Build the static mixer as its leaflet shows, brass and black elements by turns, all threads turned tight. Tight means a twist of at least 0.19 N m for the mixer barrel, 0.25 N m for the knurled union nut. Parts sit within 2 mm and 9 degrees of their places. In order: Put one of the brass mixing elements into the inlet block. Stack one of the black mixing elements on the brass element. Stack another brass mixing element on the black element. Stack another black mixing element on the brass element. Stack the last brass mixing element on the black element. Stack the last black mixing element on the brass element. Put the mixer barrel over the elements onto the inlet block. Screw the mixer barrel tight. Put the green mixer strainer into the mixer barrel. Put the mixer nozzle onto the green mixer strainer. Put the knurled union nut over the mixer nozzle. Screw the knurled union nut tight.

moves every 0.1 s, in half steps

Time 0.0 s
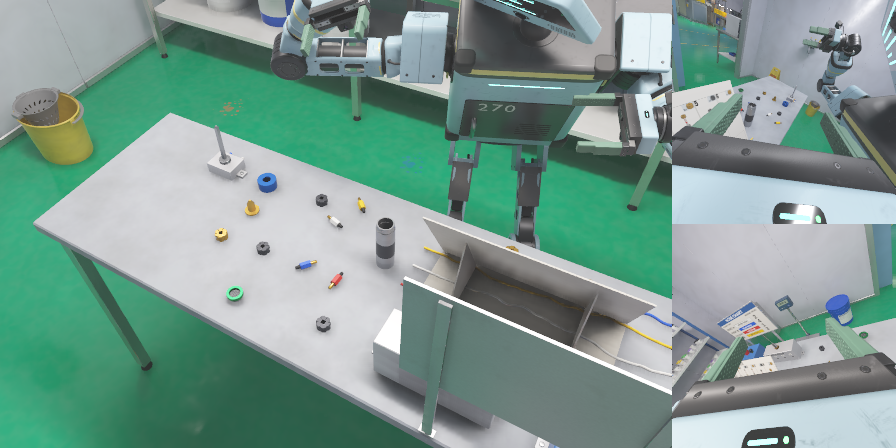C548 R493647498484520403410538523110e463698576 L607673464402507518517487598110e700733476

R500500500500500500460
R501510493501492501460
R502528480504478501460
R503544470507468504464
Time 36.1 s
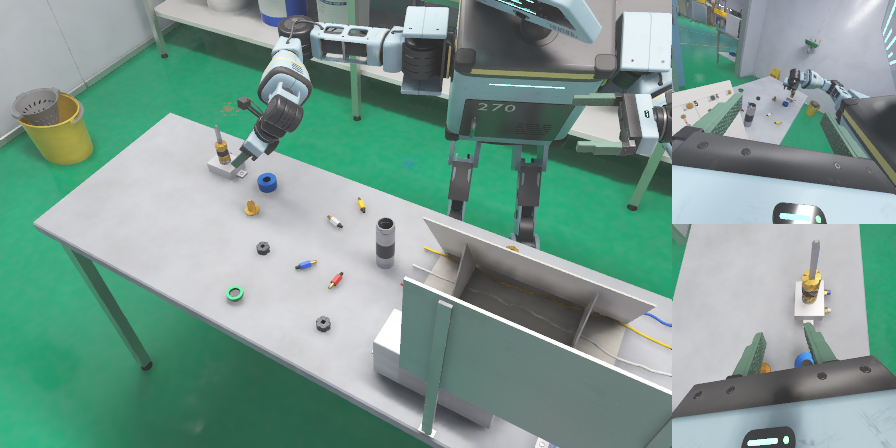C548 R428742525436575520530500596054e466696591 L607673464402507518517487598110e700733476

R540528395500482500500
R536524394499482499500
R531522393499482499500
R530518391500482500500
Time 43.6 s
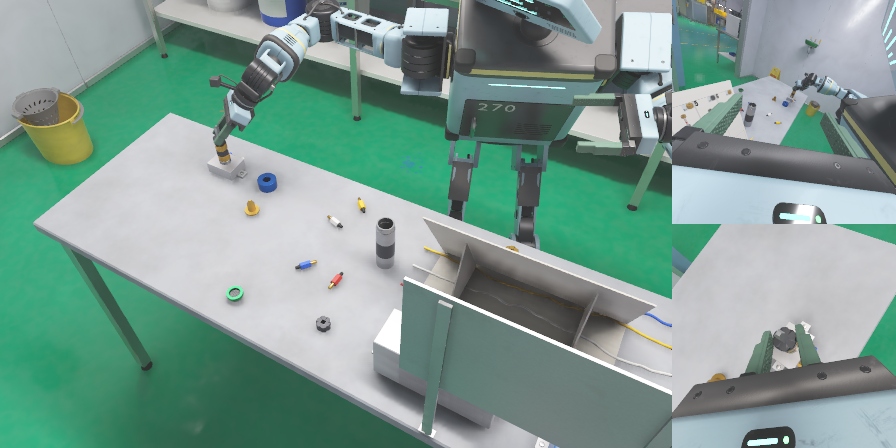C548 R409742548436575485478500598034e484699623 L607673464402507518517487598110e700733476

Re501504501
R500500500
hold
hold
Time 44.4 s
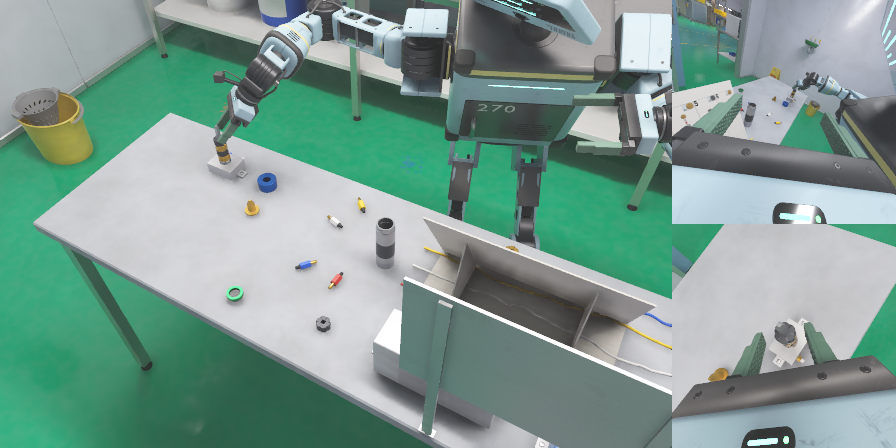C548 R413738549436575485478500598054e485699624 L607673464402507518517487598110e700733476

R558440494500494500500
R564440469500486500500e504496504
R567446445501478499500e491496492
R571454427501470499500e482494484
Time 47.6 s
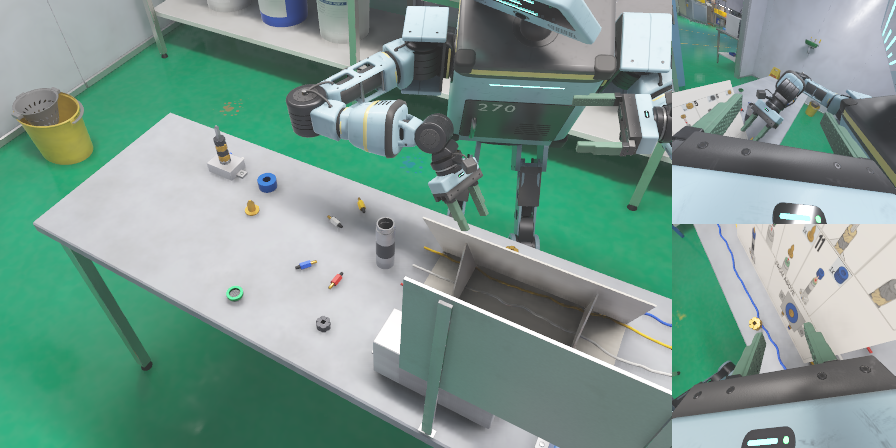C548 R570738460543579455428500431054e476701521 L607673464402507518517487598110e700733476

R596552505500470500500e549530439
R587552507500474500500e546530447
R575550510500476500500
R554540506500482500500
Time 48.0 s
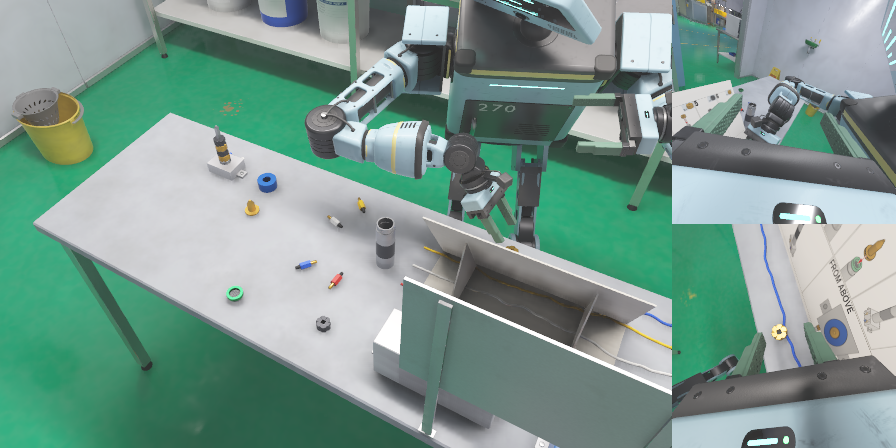C548 R588749462550579465443500418054e487708509 L607673464402507518517487598110e700733476

R536528506501490499500
R516514504500496500500
R504504501500498500500
hold
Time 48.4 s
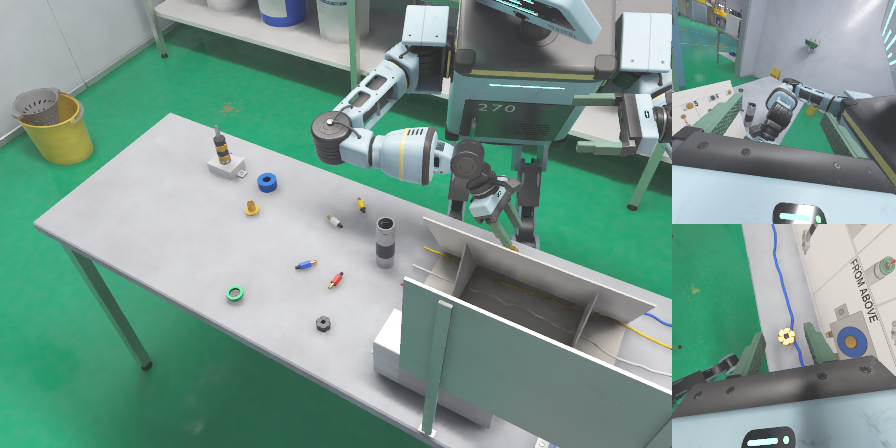C548 R591752463552579467446500416054e490710506 L607673464402507518517487598110e700733476

hold
hold
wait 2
R510512495
R518528492
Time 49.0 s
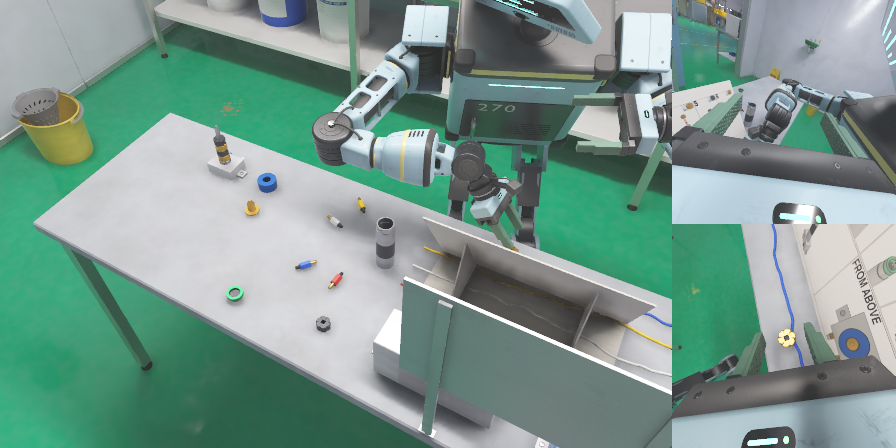C548 R592754462552579467446500416054e490711506 L607673464402507518517487598110e700733476

R514546494
R507556498
R501552499e504524504
R500540500e502516504
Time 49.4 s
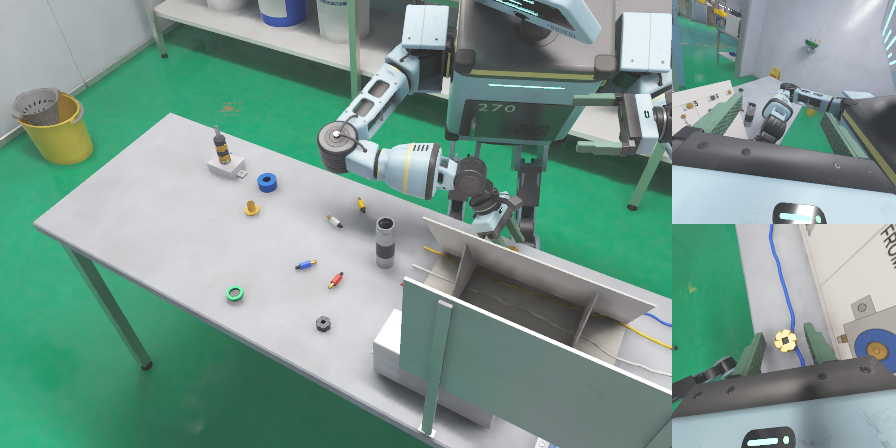C548 R594765461552579467446500416054e493717506 L607673464402507518517487598110e700733476

R500522500
hold
hold
R500500500500500500466
hold
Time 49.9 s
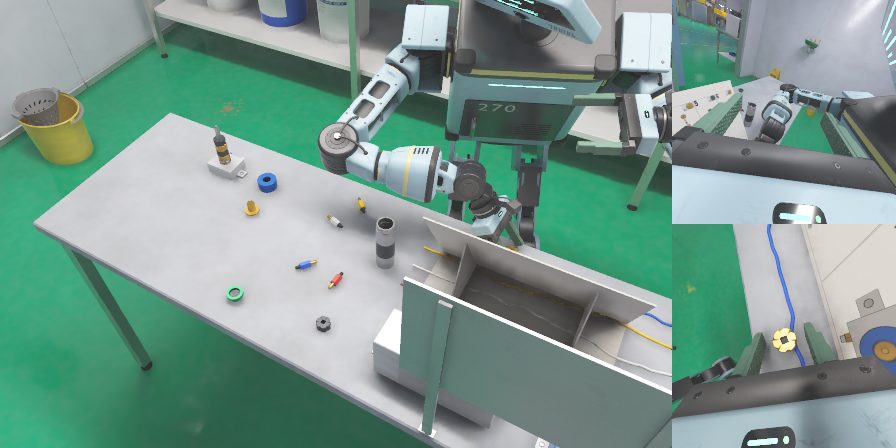C548 R594766461552579467446500416050e493718506 L607673464402507518517487598110e700733476

hold
hold
hold
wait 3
R497480500
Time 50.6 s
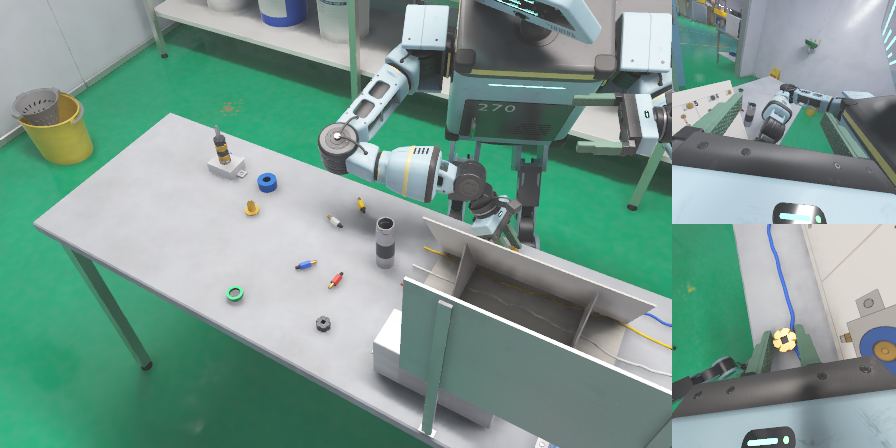C548 R594767461552579467446500416030e493718506 L607673464402507518517487598110e700733476

R493460502
R472446501
R448444503
R422444507499502499500e440454550
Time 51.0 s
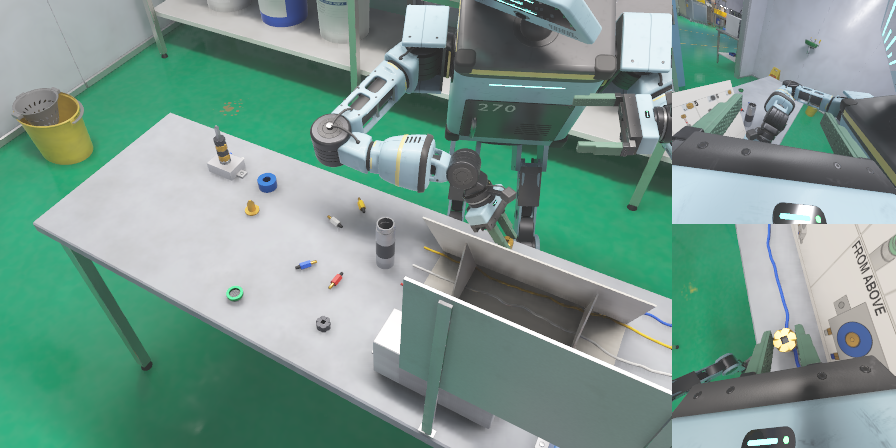C548 R588756462552579466446500416030e488712509 L607673464402507518517487598110e700733476

R407448512500504500500
R401452515500506500500
R399458518500506500500
R398462522500508500500
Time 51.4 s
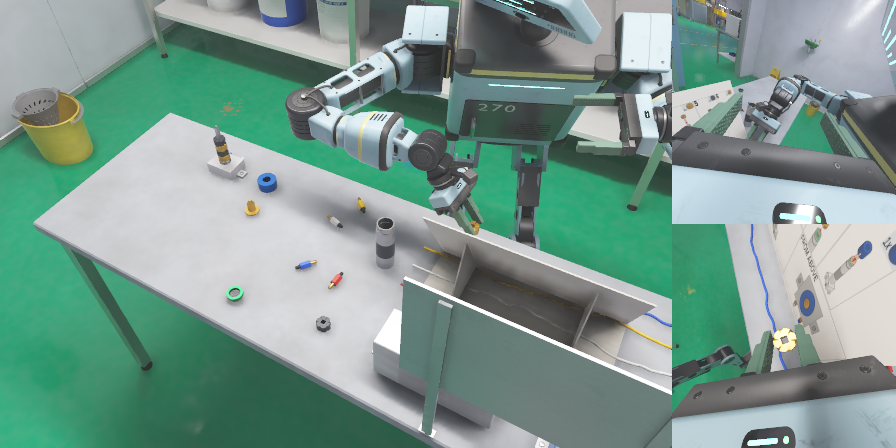C548 R566746465550578464442500419030e473704526 L607673464402507518517487598110e700733476

R396464524500510500500
R396466526500512500500e460472602
R396468529501514501500
R395470531501516501500
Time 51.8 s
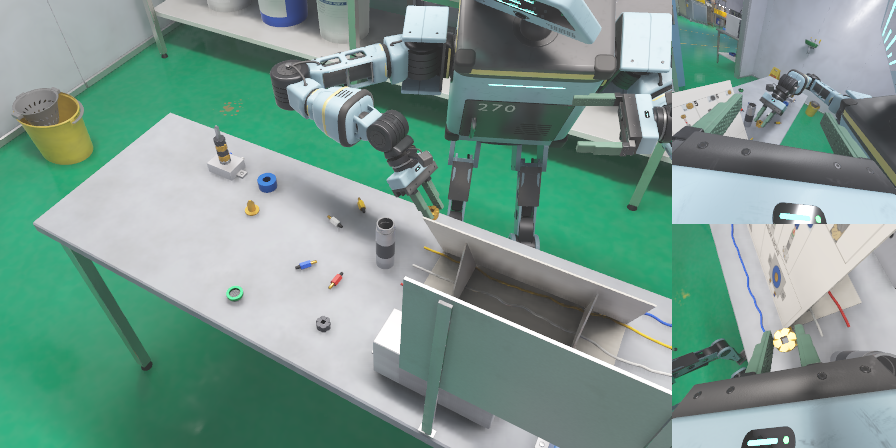C548 R543738471547578459435500424030e464699548 L607673464402507518517487598110e700733476

R398474534500516500500
R398474536500518500500
R397474538500520500500
R397476541500520500500
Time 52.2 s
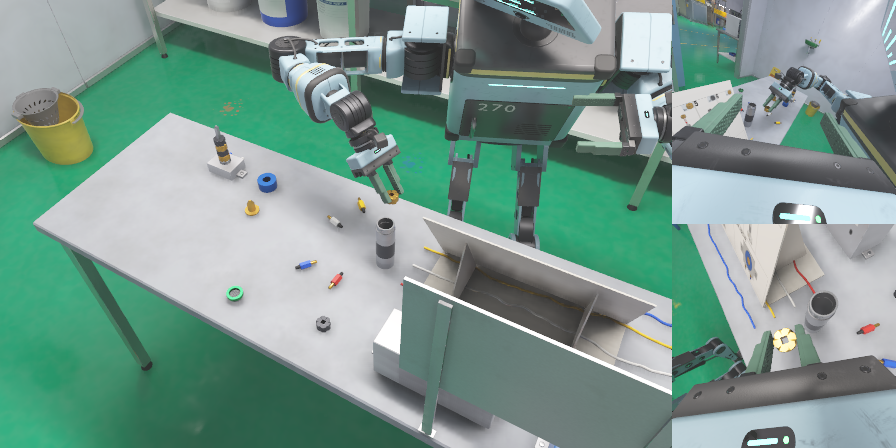C548 R521732478541578453425500434030e462696572 L607673464402507518517487598110e700733476

R400478543501522499500
R398480548500524500500e519496591
R400480549501524501500
R401482550500526500500
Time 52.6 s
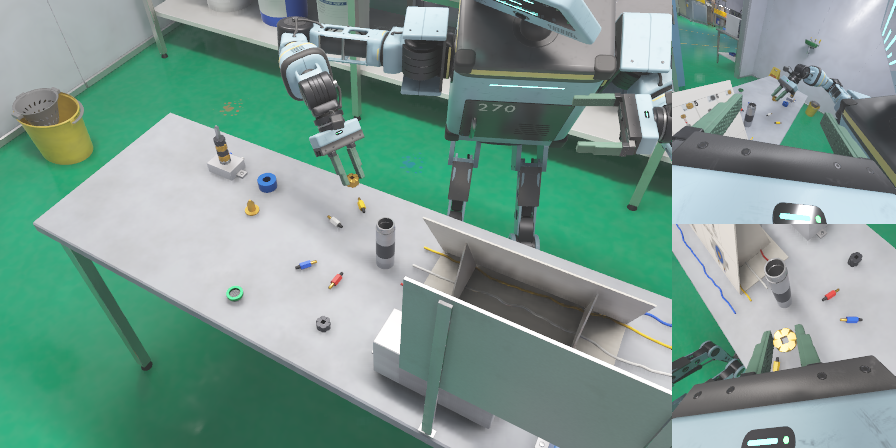C548 R498727489532578447414500448030e466694593 L607673464402507518517487598110e700733476

R403484552500528500500
R403484555500530500500
R402484559501532501500e534502567
R405488562500532500500e535506560
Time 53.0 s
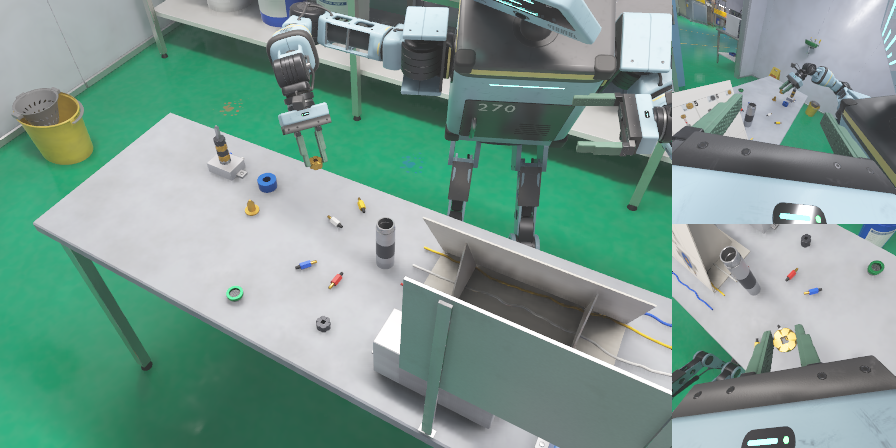C548 R477724501519578441405500469030e474693609 L607673464402507518517487598110e700733476

R406490563500534500500e536500555
R406490566500536500500e536498550
R409490568500536500500e533500541
R409492571500538500500e533496538
